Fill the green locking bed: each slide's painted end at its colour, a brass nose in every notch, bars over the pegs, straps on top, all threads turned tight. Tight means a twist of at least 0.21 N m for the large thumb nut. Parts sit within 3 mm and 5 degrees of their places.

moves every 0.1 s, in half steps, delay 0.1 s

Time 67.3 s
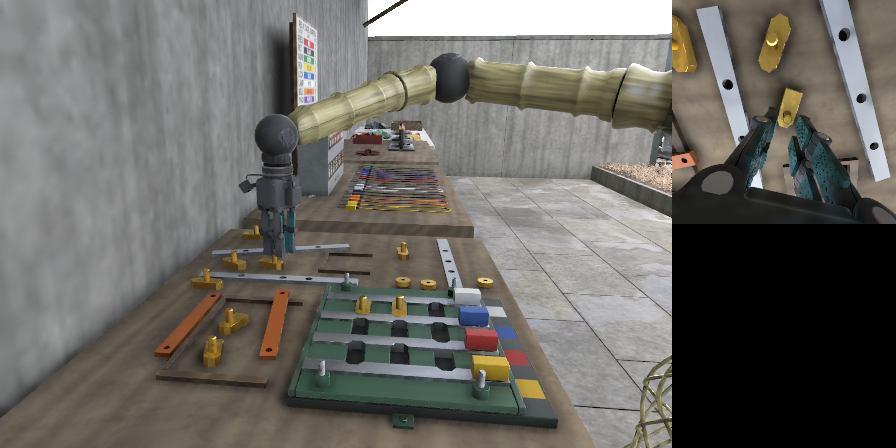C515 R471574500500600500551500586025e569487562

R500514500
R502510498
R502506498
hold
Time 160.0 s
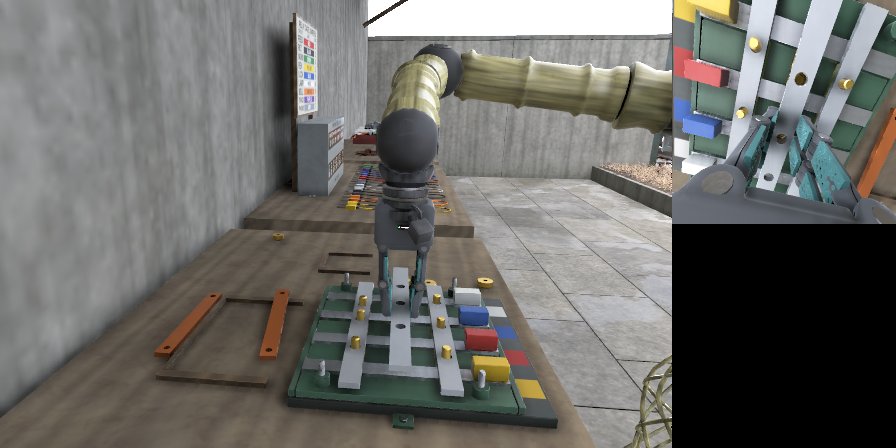C515 R525568417500600502401500512026e555484529

hold
hold
hold
hold
R502498502
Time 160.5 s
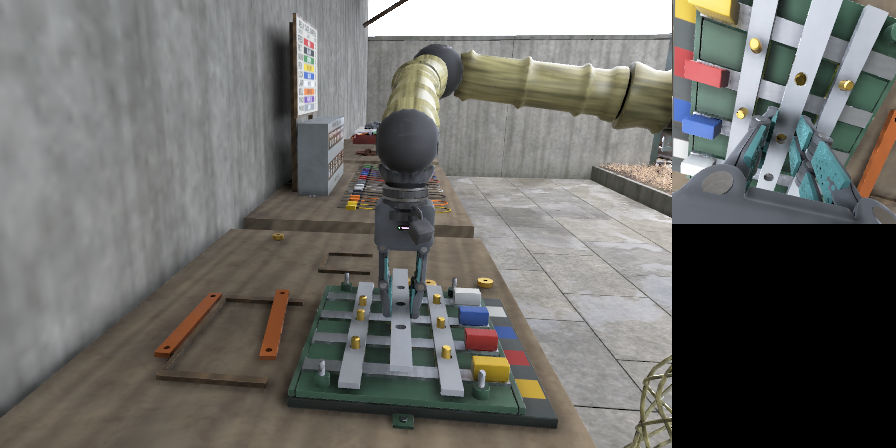C515 R525568417500600501401500512026e555484529

hold
hold
R500496500
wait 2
R500498498
R500502498
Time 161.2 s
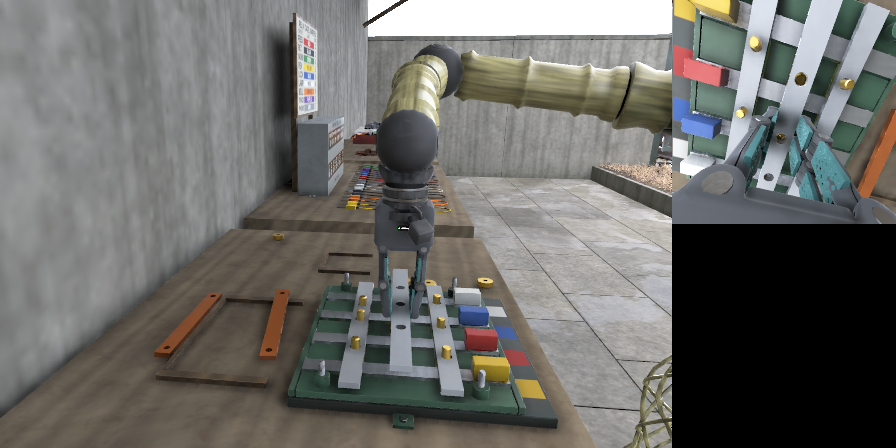C515 R525568417500600501401500512026e555484530

R500508498
R500514498
R502516500
R502518500
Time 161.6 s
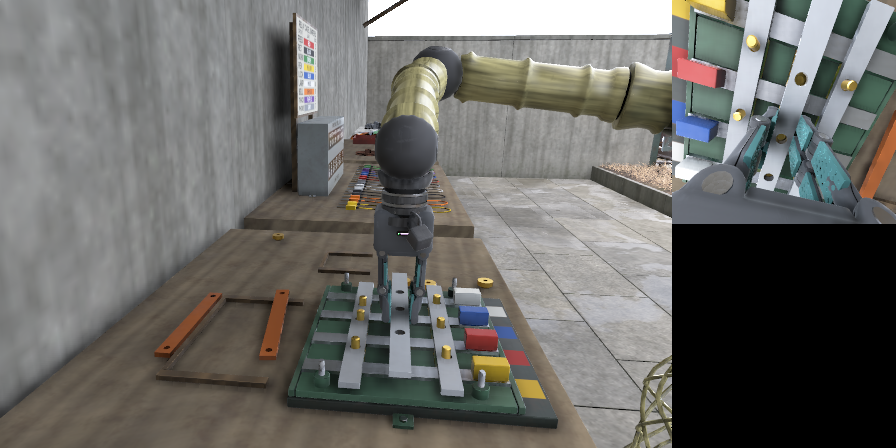C515 R525570417500600501401500512026e554485529

R500514500
R500510500
R500504500
hold
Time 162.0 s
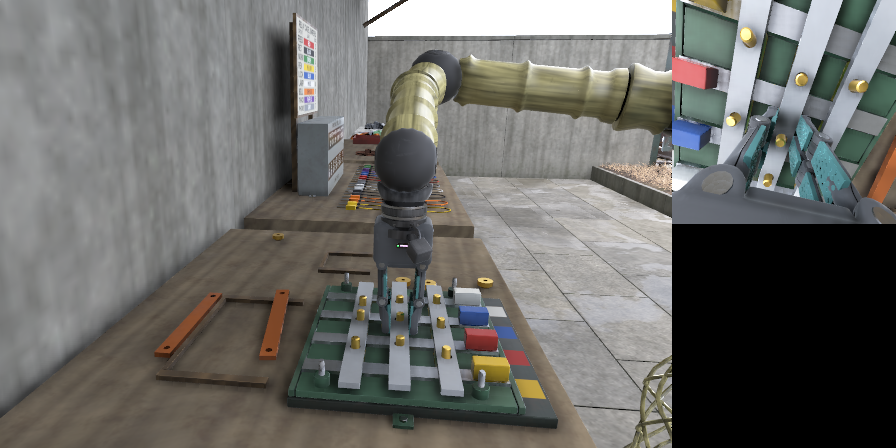C515 R525574417500600501401500512026e554487529

hold
R502500498500500500510
R502500498500500500508
R502498500
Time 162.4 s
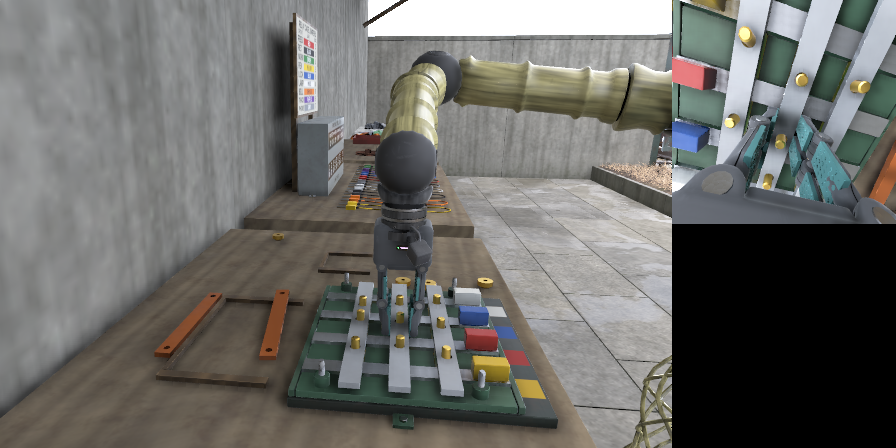C515 R525575417500600501401500512032e554487529

hold
R500496500
R498480500
R492462503
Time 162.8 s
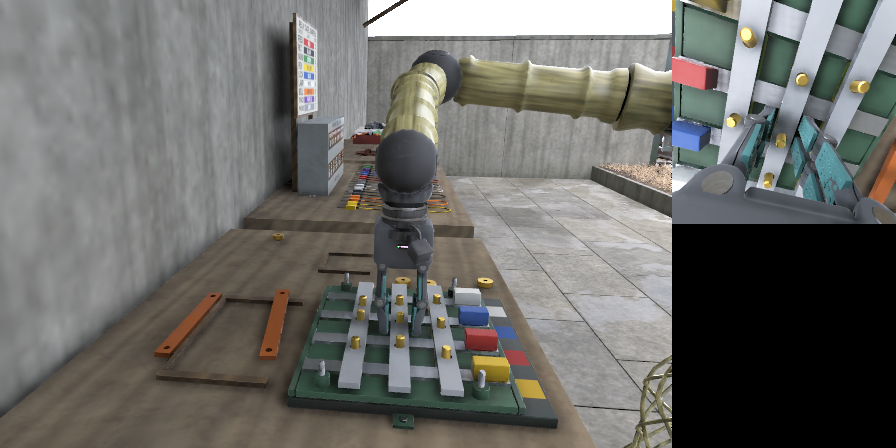C515 R525574417500600501401500512034e554487529

R469452509
R441454515502498500500
R418470523502494500500
R402486526502492502500
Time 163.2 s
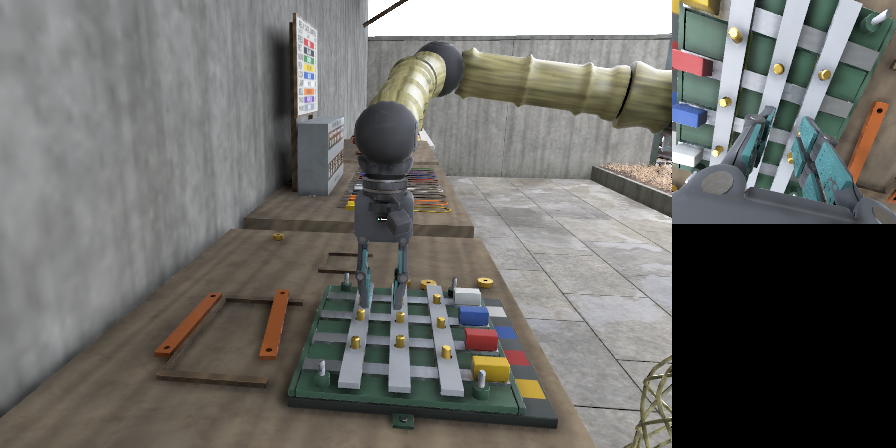C515 R516564419500600502401500511034e555483529

R396494529502492502500
R396498529504492502500e492518479
R398504528504492502500e492518475
R404514526502492502500e492520473
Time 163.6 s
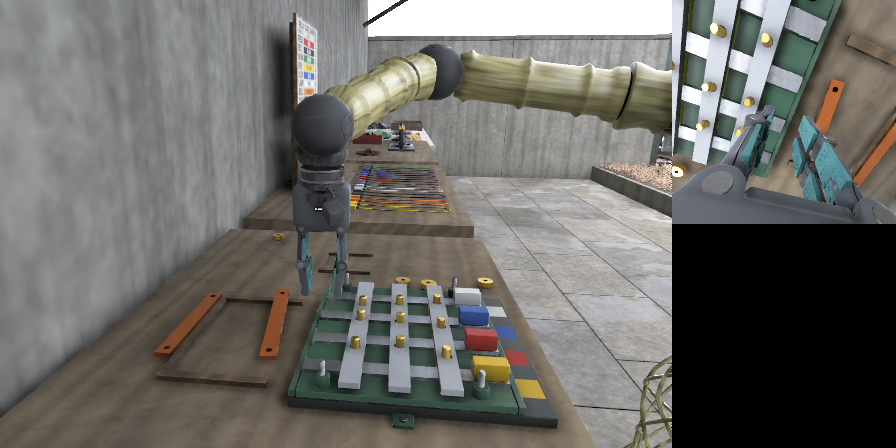C515 R493563426500600503400500505034e554484526

R419524521502494502500
R439536515502496502500
R466542507
R488538503
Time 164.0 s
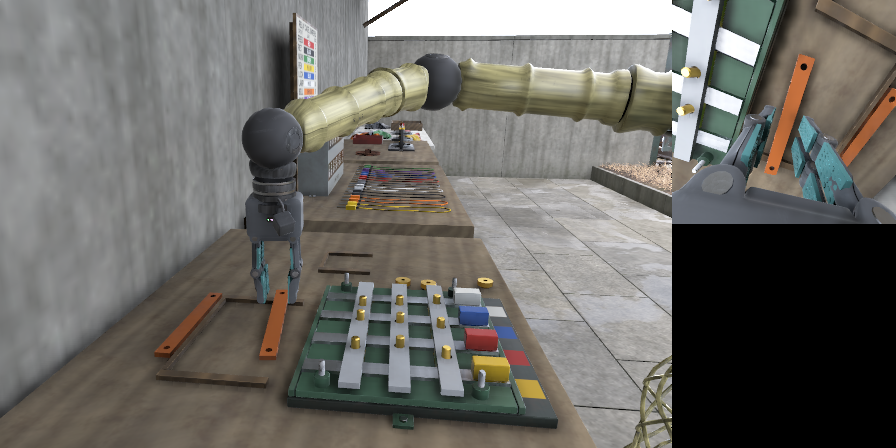C515 R477569430500600505400500501034e552489519

R500522500
R502508500
hold
hold
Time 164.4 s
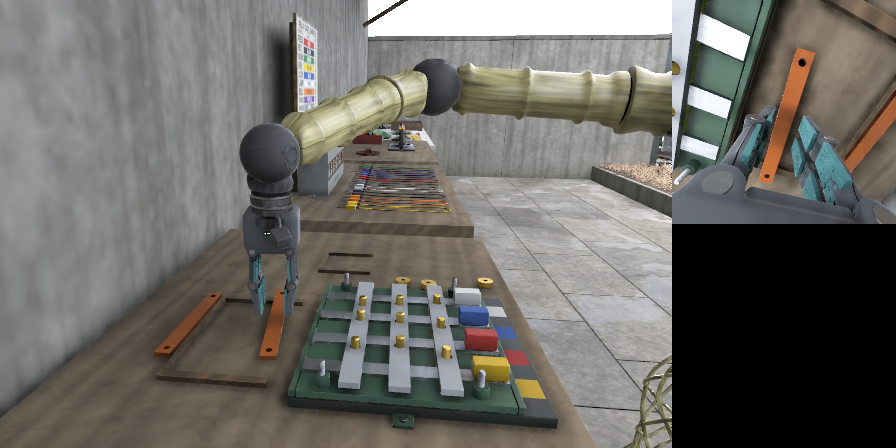C515 R476573430500600505400500501034e551492519

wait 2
R500510498500498500504
R502520498
R502526498
R500524498
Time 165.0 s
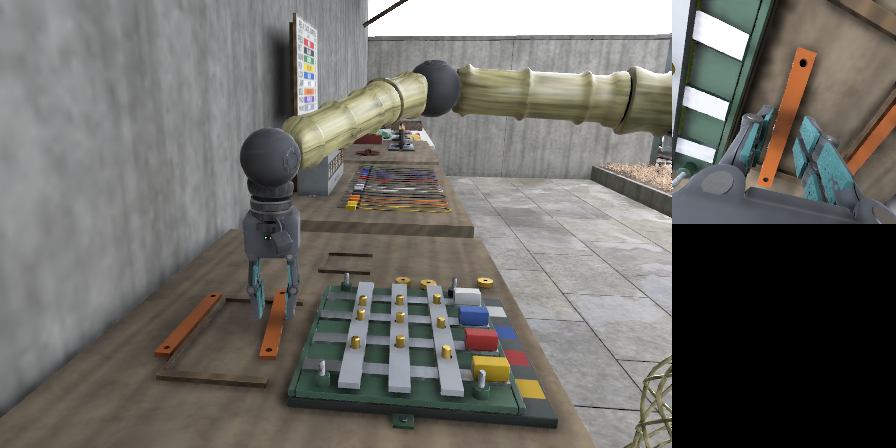C515 R477576430500600505400500500038e551493518

R500520498
R502516500
R502510500
R500506500
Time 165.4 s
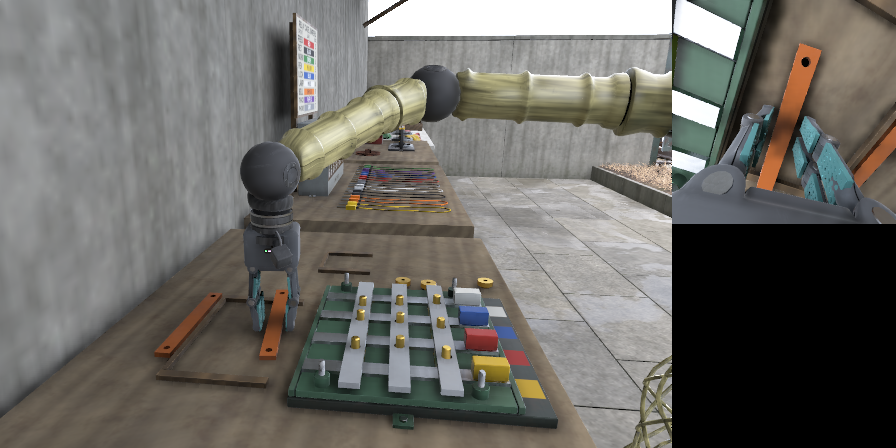C515 R476580430500600505400500500038e551495518

hold
R502500498
hold
hold
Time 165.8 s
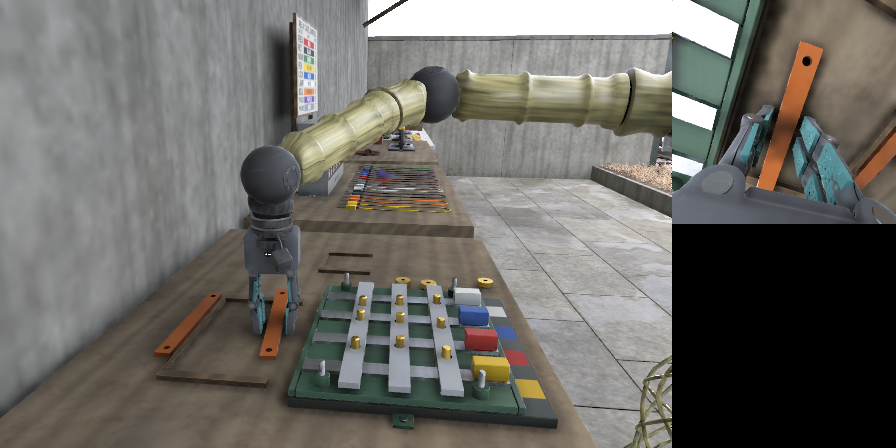C515 R477581430500600505400500500038e551496518

R500500500500500500462
hold
hold
hold
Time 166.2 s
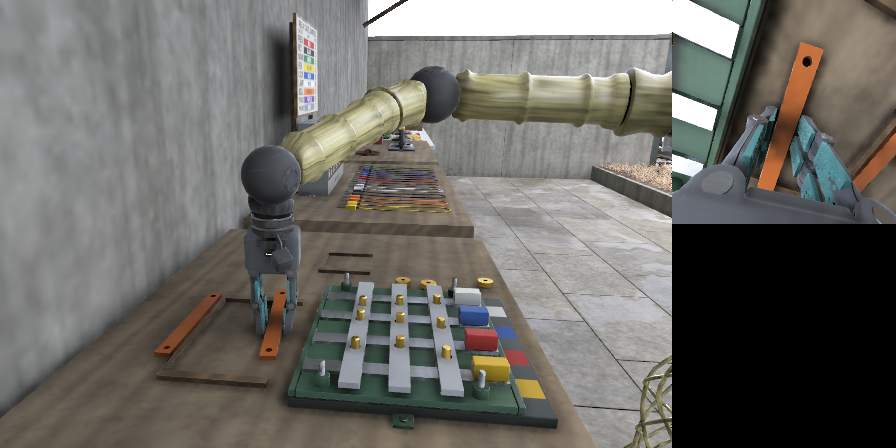C515 R476581430499600505400499500024e551496518

R500494500
R502478500
R504456502500502502500
R519432508500510502500
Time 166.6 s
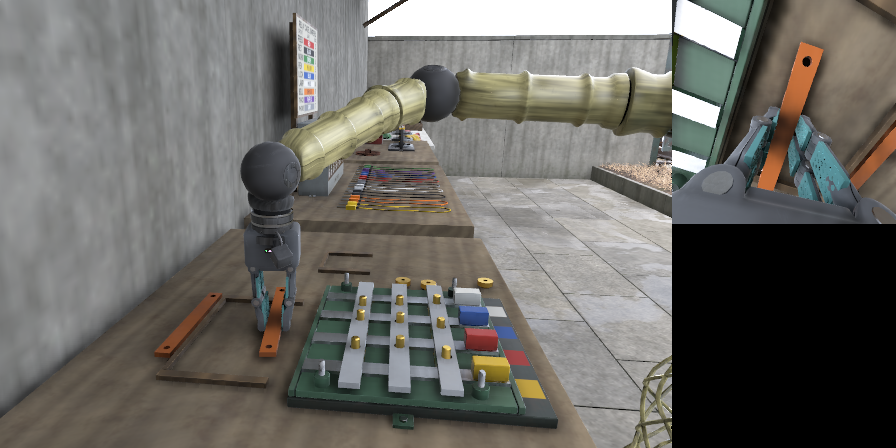C515 R477579430499600505400499500024e551495518

R536418517500522500500
R552434526500542500500
R565458533500560500500
R569482534498570500500e522480566
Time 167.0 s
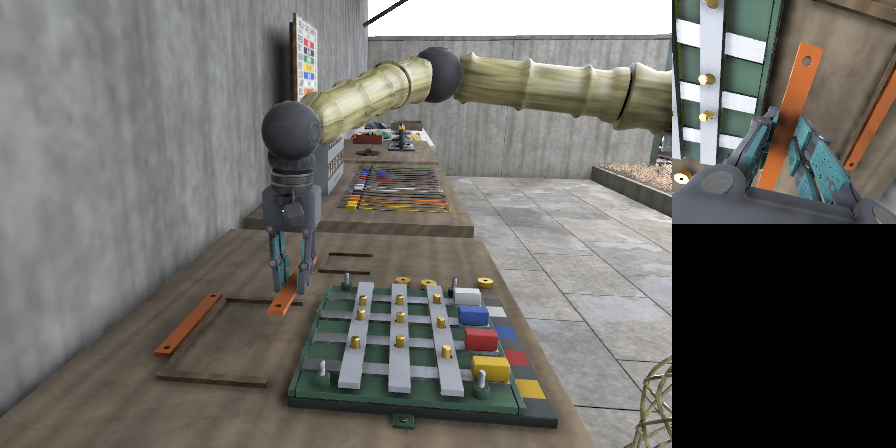C515 R486565434499600505403498524024e554486526

R567492533498572500500e521488562
R565496533500572500500e521488555
R563496531500572500500
R563498529498572500500
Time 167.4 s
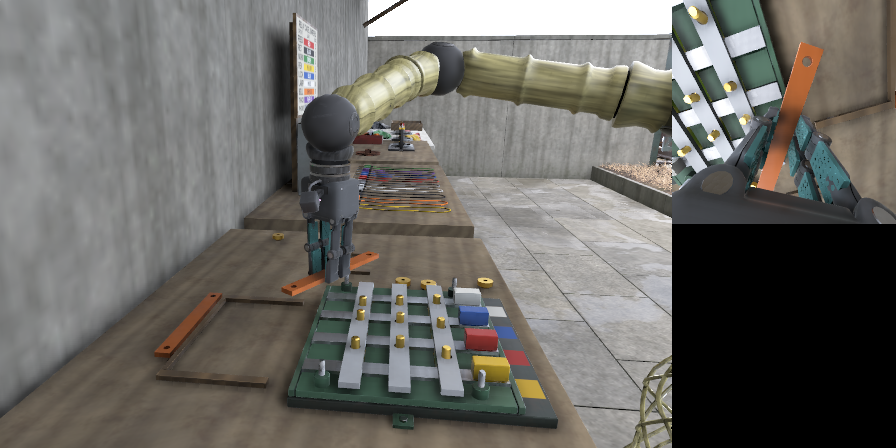C515 R500563441500600504429497570024e558482540

R563498531498570500500
R563498533498570500500
R567498535498570500500
R569498534498566500500e531494558
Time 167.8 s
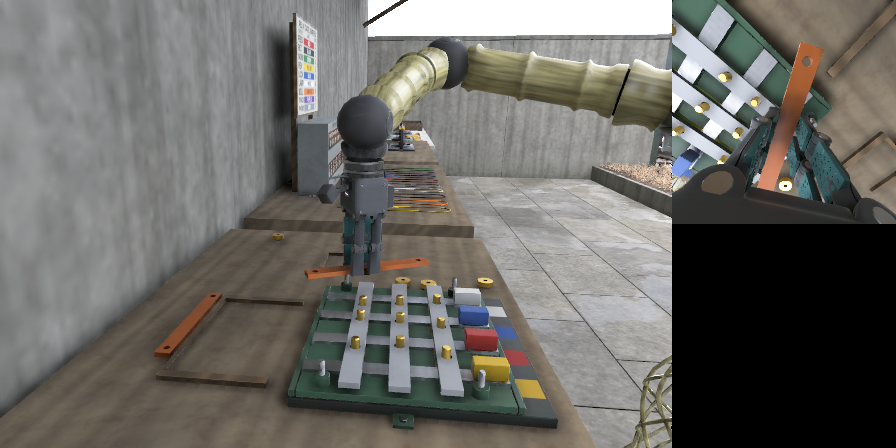C515 R514564448500600502475498597024e564478551

R567498531496558500500
R548508522498538500500
R525516514500518498500
R510512503500506498500
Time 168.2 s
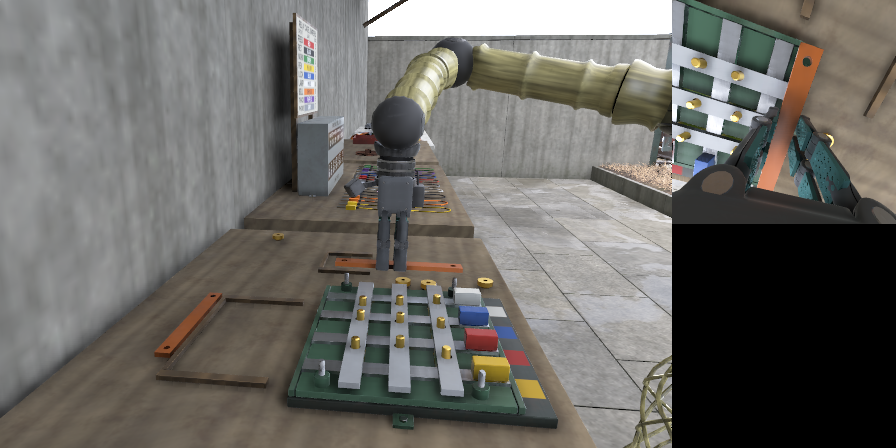C515 R526565454499600500510500599024e570477561

hold
hold
hold
R500498500
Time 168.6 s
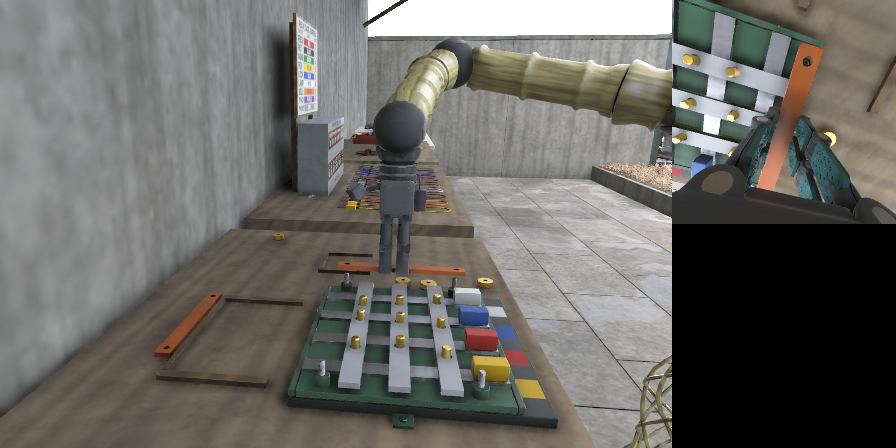C515 R526566454499600500512501599024e570478562

hold
R500500500
R500504500502500498500
R500510498
R500514498
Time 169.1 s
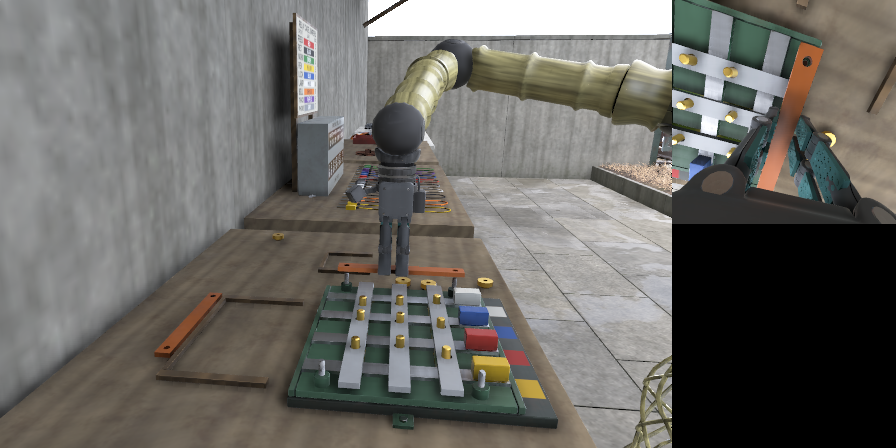C515 R526567455500600500512500599024e570478562

R502516500
R502518500
R502518498
R500514498
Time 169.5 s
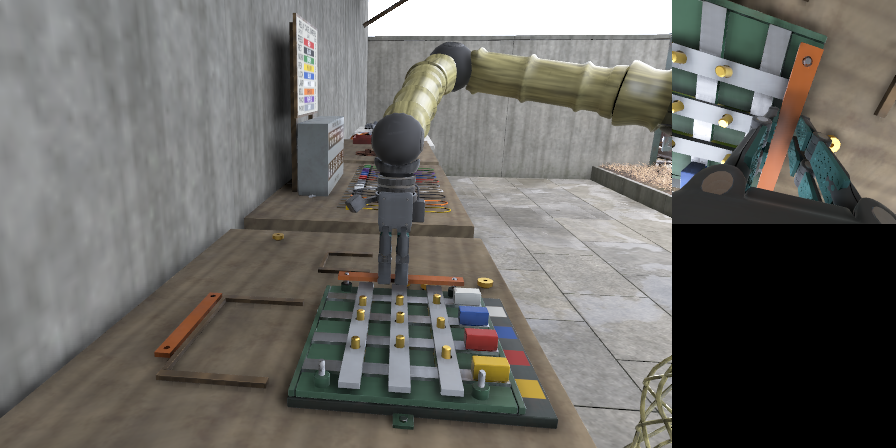C515 R526571454500600500512500599024e569480561

R500508500
hold
hold
hold
hold
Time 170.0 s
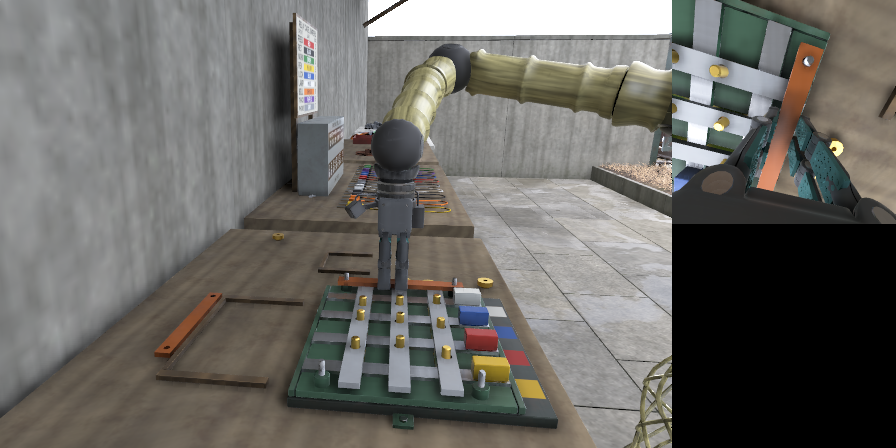C515 R526573454500600500512500599024e569481561

hold
R502498498
hold
hold
R500498498
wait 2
R500500500500500500514
hold
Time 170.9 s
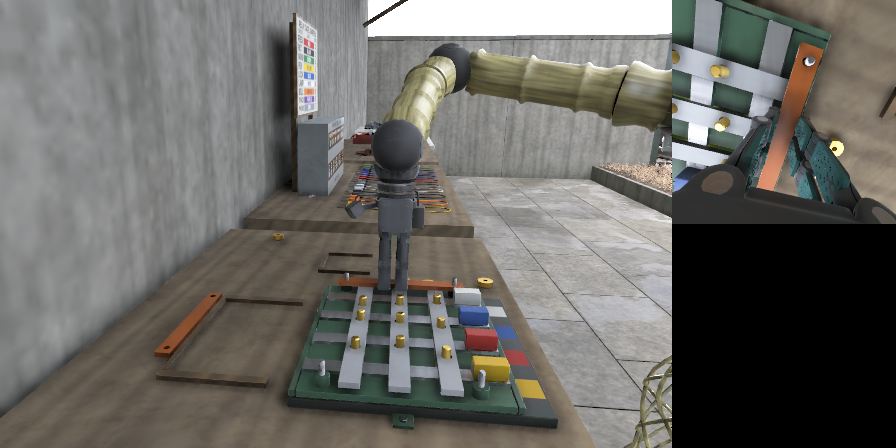C515 R526573454500600500512500599025e569481561

hold
hold
R500488498
R496466496
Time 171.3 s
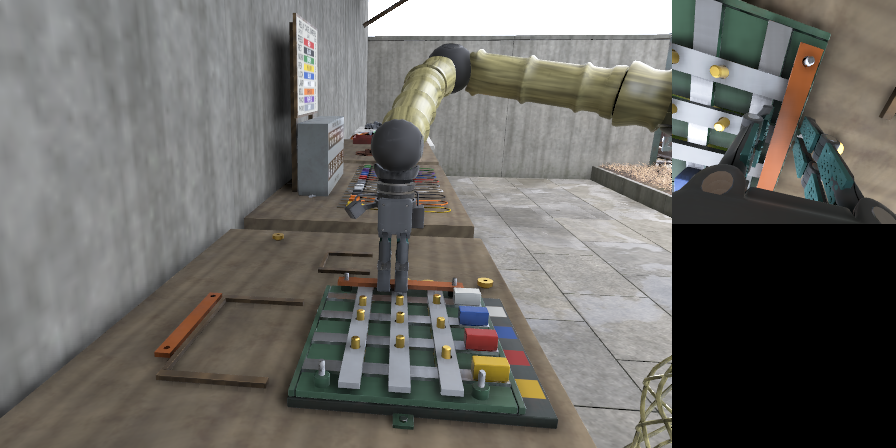C515 R526573454500600500512500599038e569481561

R471454490500492500500
R434456481500476500500e483492467
R403472472502458500500e472506450
R387488469502446500500
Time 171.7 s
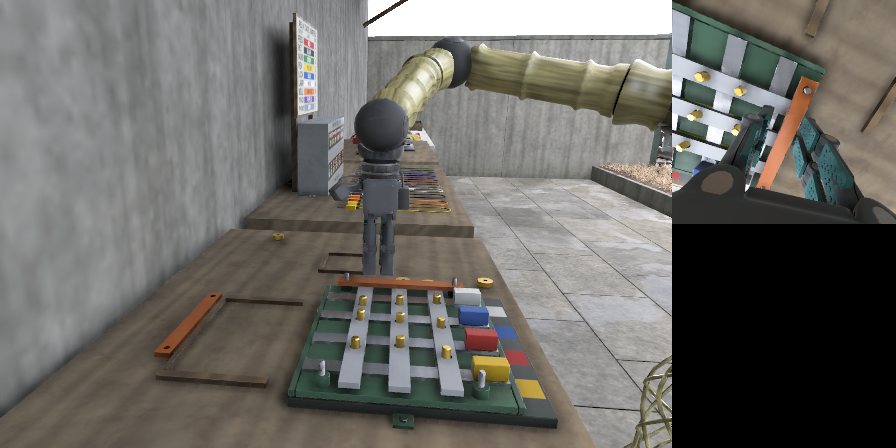C515 R516564451500600500500500600038e567478558

R383498467500438500500
R383498467500432502500
R383500467500426502500
R381500466498424502500
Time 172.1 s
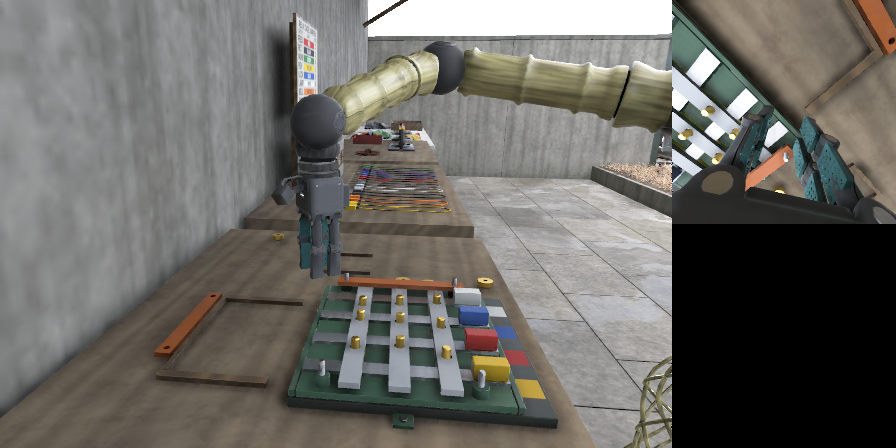C515 R491563445501600501453499588038e559481542

R381502468500424502500
R383502469500426502500
R389502467500434502500
R397504470500444502500
